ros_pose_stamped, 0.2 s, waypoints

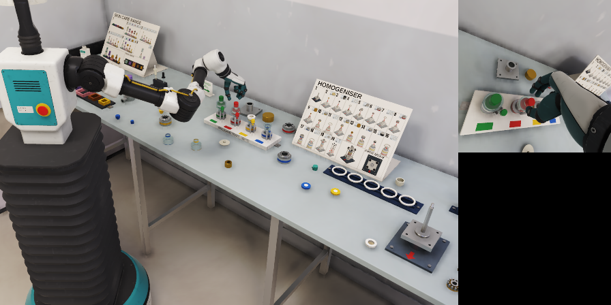R 421 -672 156, 0 0 -100, 43 -90 0, 30, tips 15 24 124, 24 70 125, 6 69 125, -10 40 59, -22 41 54. Base. Camera -1352 -623 1017, 84 -2 -55, -1 -100 2
pose: {position: {x: 0.4211, y: -0.6723, z: 0.1560}, orientation: {x: -0.976, y: -0.220, z: 0.001, w: 0.001}}
gripper: {position: 0.0305}
thumb: {thumb_x: 0.0152, thumb_y: 0.0240, thumb_z: 0.1242}
index: {index_x: 0.0242, index_y: 0.0697, index_z: 0.1253}
middle: {middle_x: 0.0056, middle_y: 0.0693, middle_z: 0.1250}
ring: {ring_x: -0.0101, ring_y: 0.0403, ring_z: 0.0594}
little: {little_x: -0.0221, little_y: 0.0412, little_z: 0.0538}
base: {forward: 0.0000, left: 0.0000, turn_left: 0.000}

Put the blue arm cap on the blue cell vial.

pose: {position: {x: 0.4358, y: -0.6249, z: 0.1753}, orientation: {x: -0.955, y: -0.296, z: 0.001, w: 0.001}}
gripper: {position: 0.0294}
thumb: {thumb_x: 0.0152, thumb_y: 0.0250, thumb_z: 0.1242}
index: {index_x: 0.0234, index_y: 0.0694, index_z: 0.1256}
middle: {middle_x: 0.0064, middle_y: 0.0694, middle_z: 0.1250}
ring: {ring_x: -0.0102, ring_y: 0.0405, ring_z: 0.0622}
little: {little_x: -0.0211, little_y: 0.0392, little_z: 0.0588}
base: {forward: 0.0000, left: 0.0002, turn_left: 0.000}
